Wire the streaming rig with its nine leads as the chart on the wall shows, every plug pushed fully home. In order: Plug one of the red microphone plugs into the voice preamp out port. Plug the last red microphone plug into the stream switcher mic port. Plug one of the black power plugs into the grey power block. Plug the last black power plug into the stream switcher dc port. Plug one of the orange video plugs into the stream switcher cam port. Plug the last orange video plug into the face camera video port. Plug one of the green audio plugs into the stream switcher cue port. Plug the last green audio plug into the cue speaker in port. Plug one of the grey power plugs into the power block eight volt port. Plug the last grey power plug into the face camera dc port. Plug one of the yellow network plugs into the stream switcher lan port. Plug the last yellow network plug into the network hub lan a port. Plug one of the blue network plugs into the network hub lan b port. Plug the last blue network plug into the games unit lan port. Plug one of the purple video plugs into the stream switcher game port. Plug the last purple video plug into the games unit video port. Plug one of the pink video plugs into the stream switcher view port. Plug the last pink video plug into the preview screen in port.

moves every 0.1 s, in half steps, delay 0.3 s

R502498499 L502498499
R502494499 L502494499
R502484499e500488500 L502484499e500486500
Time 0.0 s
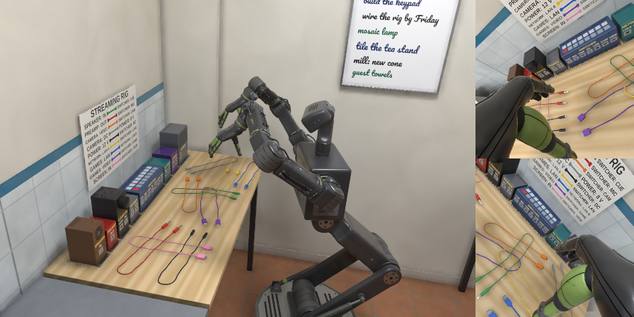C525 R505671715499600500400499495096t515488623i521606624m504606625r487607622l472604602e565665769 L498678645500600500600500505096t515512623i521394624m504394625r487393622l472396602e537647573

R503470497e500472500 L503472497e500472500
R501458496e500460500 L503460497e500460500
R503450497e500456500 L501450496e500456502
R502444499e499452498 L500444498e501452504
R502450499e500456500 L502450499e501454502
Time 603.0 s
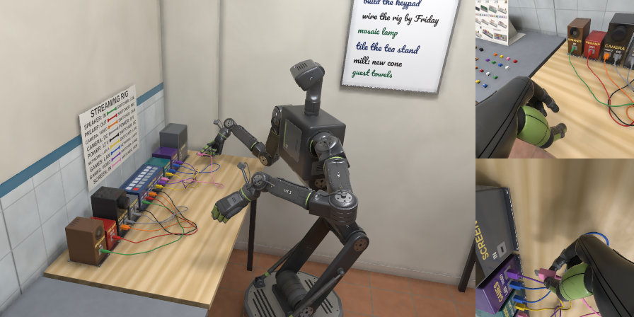C525 R463736775423521439508597523000t517537624i517557625m506545563r490543556l478541551e554726751 L495712577471588539581501558010t515471624i515435626m506457574r490460566l479461559e594671532

R459524509483504502500
R461526507492502500500
R468520507
R483510504500500500500
hold
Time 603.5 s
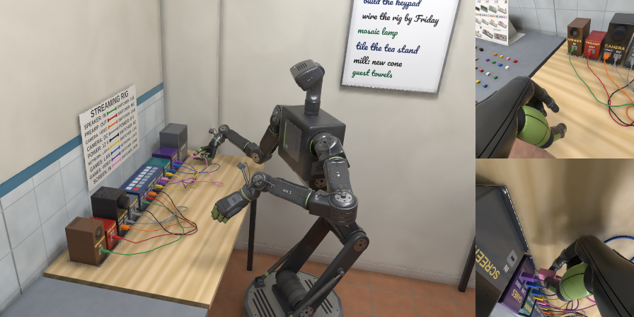C525 R452741777421501439503600498000t517537624i517557625m506545563r490543556l478541551e544724751 L495712577471588539581501558010t515471624i515435626m506457574r490460566l479461559e594671532

R502498500
R502498499
R500498500
R491498504504500499500
R481500510506498499500
R476500513506498499500
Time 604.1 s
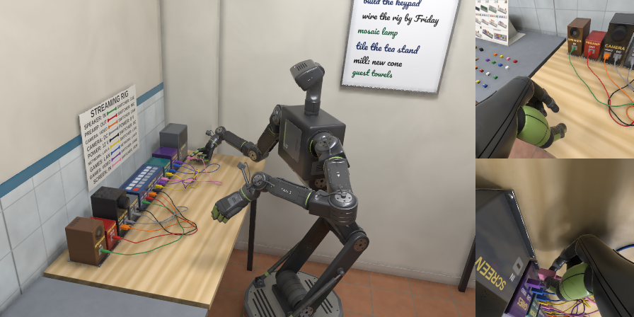C525 R449744778421501439503600498000t517537624i517557625m506545563r490543556l478541551e540722752 L495712577471588539581501558010t515471624i515435626m506457574r490460566l479461559e594671532

R476500513506498499500
R482498506
R487496505t503527488
R489498504
R489498502499502498500
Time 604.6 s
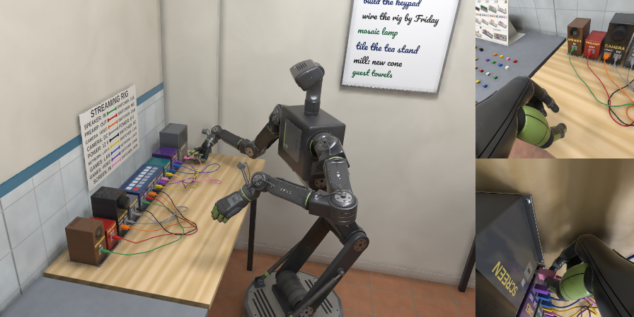C525 R443744780422505438504600503000t517537624i517557625m506545563r490543556l478541551e536718755 L495712577471588539581501558010t515471624i515435626m506457574r490460566l479461559e594671532

hold
R498496500
hold
R498496501498500500500
R495498503497500495500
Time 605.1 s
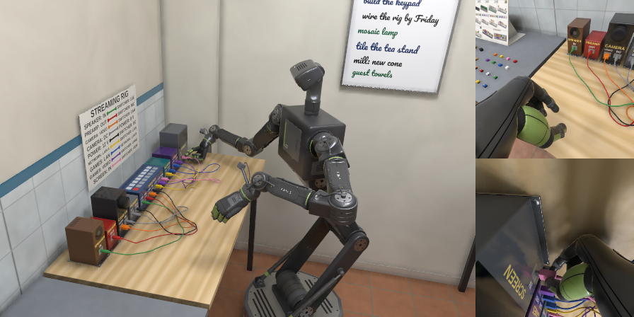C525 R441744781421505438505600502000t515537624i517557625m506545563r490543556l478541551e533716756 L495712577471588539581501558010t515471624i515435626m506457574r490460566l479461559e594671532

R493496503496500493500
R494496501
R496496499498500500500t507526489
hold
hold
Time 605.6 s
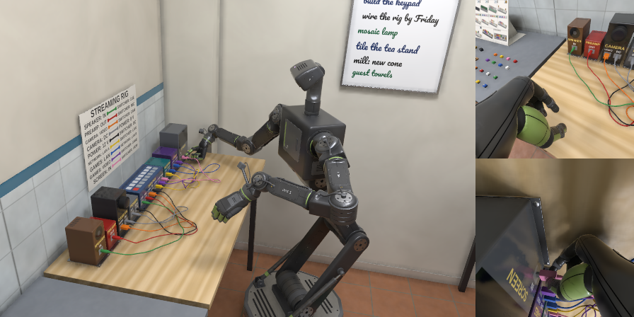C525 R440744782422507438509600500000t514537624i516558625m506545563r490543556l478541551e531714757 L495712577471588539581501558010t515471624i515435626m506457574r490460566l479461559e594671532

R495496497496500501500t508530486i506470484
R495494497493500503500t508531485i506469483
R492494498494502501500
R490494500494502499500
R485492501495500497500
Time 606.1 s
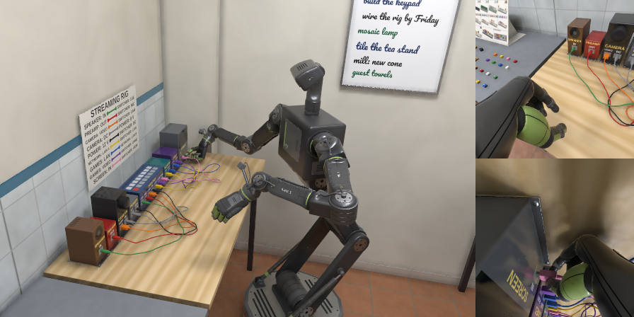C525 R440744781422505438509600497000t514537624i516557625m506545563r490543556l478541551e531713757 L496712577471588539581501558010t515471624i515435626m506457574r490460566l479461559e594671532

R484492500497500495500
R483492502497502497500
R481492502497502497500
R479490501497502497500
R483490502497502497500
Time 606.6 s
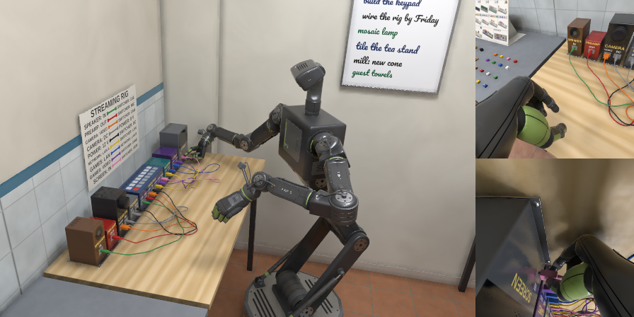C525 R439744782422505438512599493000t513538624i516558625m506545563r490543556l478541551e528711759 L496712577471588539581501558010t515471624i515435626m506457574r490460566l479461559e594671532

R484488500t511530485
R484488500t507530485
hold
hold
R488492499501500506500
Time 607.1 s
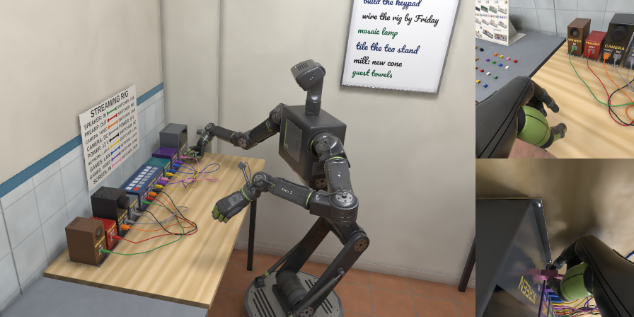C525 R438744782422506438516598490000t513539623i516559626m506545563r490543556l478541551e526708760 L496712577471588539581501558010t515471624i515435626m506457574r490460566l479461559e594671532

R492494498503500507500
R495496497504502507500
R497496497504502507500
R497496497503500507500
R495496497
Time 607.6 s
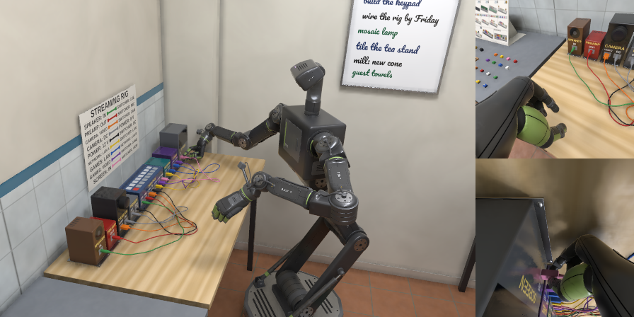C525 R438744782422506438514599491000t512540623i516559626m506545563r490543556l478541551e526708760 L496712577471588539581501558010t515471624i515435626m506457574r490460566l479461559e594671532

hold
hold
R499498498507500506500t503516494i503482493
R501498496512500511500t499500500i500499500
Rt500498500i500502500
Rt500497500i500504500
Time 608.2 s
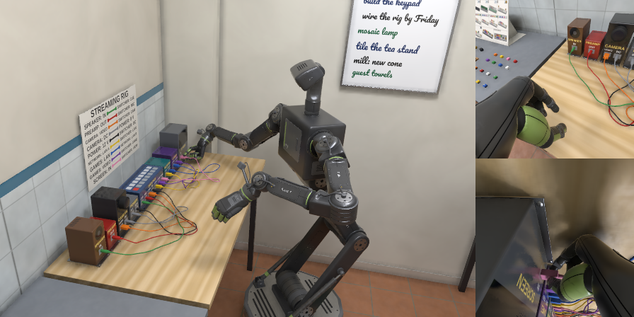C525 R438744782422505438511599493000t512539623i516559626m506545563r490543556l478541551e527710759 L496712577471588539581501558010t515471624i515435626m506457574r490460566l479461559e594671532

Rt501492500i500506499m500500502r500499502l500499501
R504498501t502491500i500506499m500497504r500497503l501497503
R511498515t502494501i500502500m500500505r500498506l501498505
R518496531502500500500m500500504r500499504
R527490541506498501500m500500506r500500503l500500502
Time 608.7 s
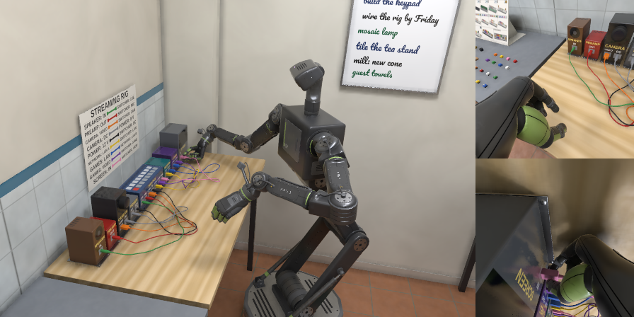C525 R438744781422504438507600498005t513534623i516563625m506545563r490542556l478541551e529713757 L495712577472588539581501558010t515471624i515435626m506457574r490460566l479461559e594671532

R536484539510496500500i499499500m500500505r500500502l500500502
R545474527519494498500m500500505r500500502
R553468510527492498500r500500502
R557464501531490497500r500500502l501500502
R558462497531488497500r500500502
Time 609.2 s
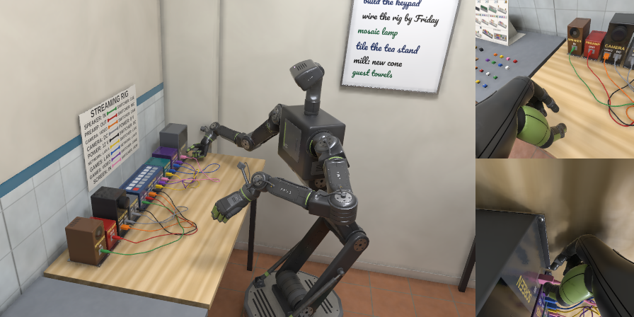C525 R443743789422506437506600502011t515528624i515566625m507543571r490540562l478539556e532710762 L495712577471588539581501558010t515471624i515435626m506457574r490460566l479461559e594671532

R559462495531488497500
R558462497533488497500l500500501
R556464497533488497500
R555466492531486497500
R554468488531486497500
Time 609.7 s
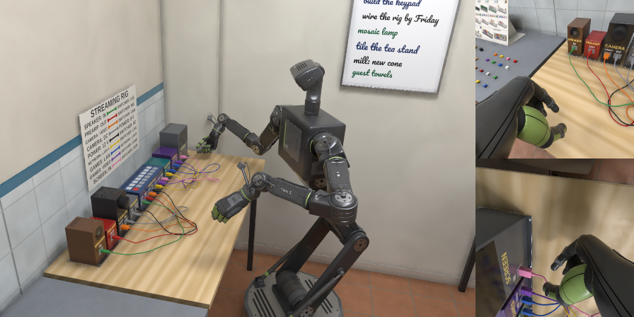C525 R458735790429527435508595530011t515528624i515566625m507543574r490540566l479539559e546716762 L495712577472588539581501558010t515471624i515435626m506457574r490460566l479461559e594671532

R553470486531486497500
R553470484531486497500
R553470484531486497500e562490516
R553472484531486497500e570480525
R553472484530486497500e562482516
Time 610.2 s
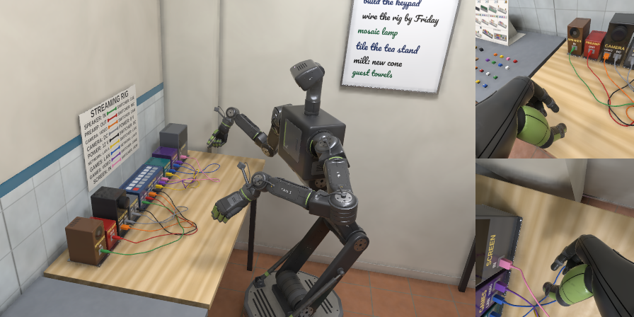C525 R473727788437549440506581559011t515528624i515566625m507543574r490540566l479539560e559718764 L495712577471588539581501558010t515471624i515435626m506457574r490460566l479461559e594671532

R551472483530486497500e550486505
R544476486528488496500e550482507
R533482489521490497500e544480512
R525486491515492499500e534482512
R513492495506496499500e519490506
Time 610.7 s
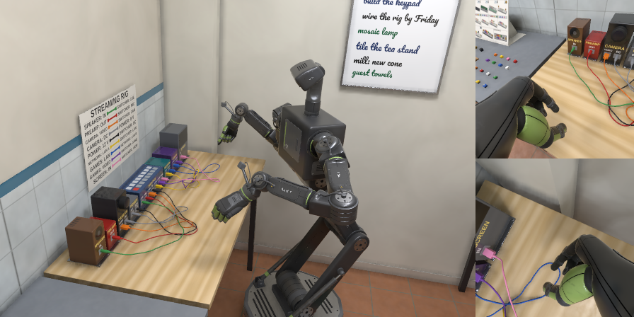C525 R487720784446567450500560580011t515528624i515566625m507543574r490540566l479539560e575715767 L496712577471588539581501558010t515471624i515435626m506457574r490460566l479461559e594671532

hold
hold
hold
hold
hold
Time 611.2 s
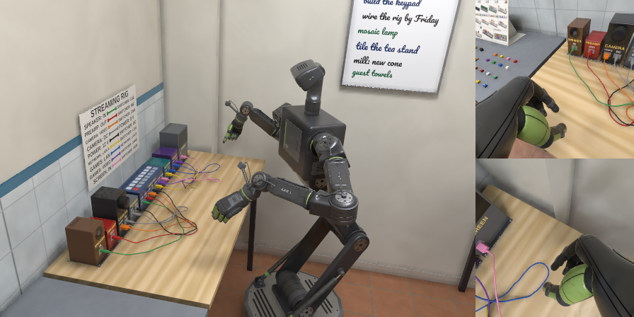C525 R493718783449574455496550587011t515528624i515566625m507543574r490540566l479539560e582711769 L496712577471588539581501558010t515471624i515435626m506457574r490460566l479461559e594671532

hold
hold
hold
hold
hold
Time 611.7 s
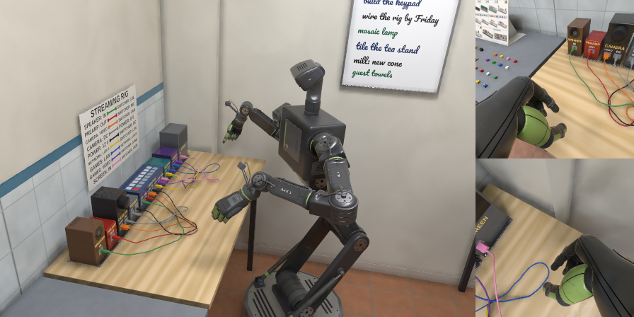C525 R493718783449574455496550586011t515528624i515566625m507543574r490540566l479539560e582711769 L496712577471588539581501558010t515471624i515435626m506457574r490460566l479461559e594671532

hold
hold
hold
hold
hold
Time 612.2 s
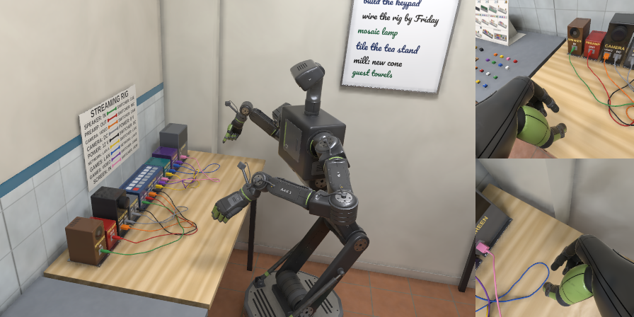C525 R493718783449573455496550586011t515528624i515566625m507543574r490540566l479539560e582711769 L496712577471588539581501558010t515471624i515435626m506457574r490460566l479461559e594671532

done
